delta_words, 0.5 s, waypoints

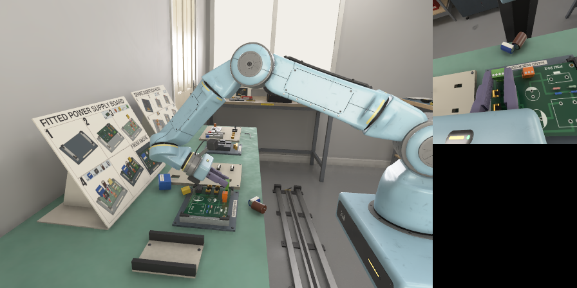R 26 327 694, 87 48 -11, -12 0 -99, 20. Camera 383, 1 29 96, 100 -2 0

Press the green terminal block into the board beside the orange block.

R down 12 away 1 close 20
